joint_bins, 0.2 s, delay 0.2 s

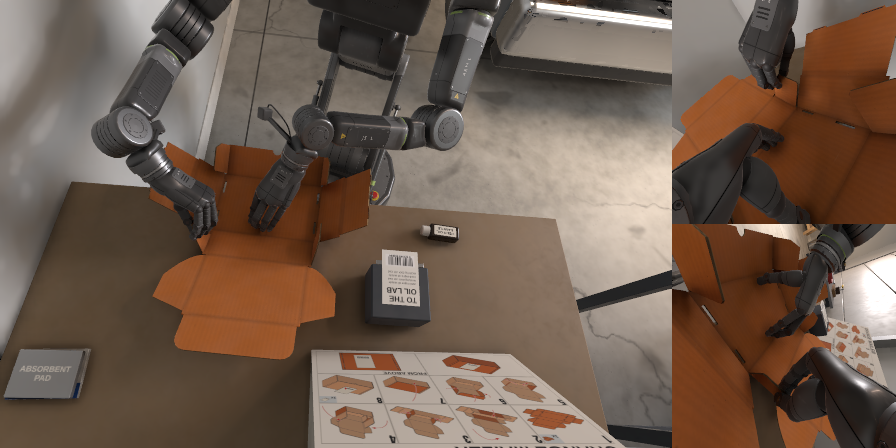R joints 65 21 -41 49 82 -74 -107, 659 -163 869, 50 8 -86, -27 96 -7, 0, tips 15 40 123, 17 53 125, 5 53 124, -13 48 122, -27 51 109. L joints 49 7 -57 87 19 -73 47, 530 -61 816, 1 -12 -99, -97 25 -4, 96, tips 16 12 122, 21 -105 125, 4 -106 125, -13 -105 122, -28 -103 103. Torso joints 276. Base. Camera 879 135 1570, -42 -4 -90, -31 95 10

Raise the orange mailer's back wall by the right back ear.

112 141 130 167 125 135 143 0 128 128 128 128 128 128 128 128 128 128 128 128 128 128 128 128 128 128 128 128 128 128 232 128 128 128 128 128 128 128 128 128 128 128 128 128 128 128 128 128 128 128
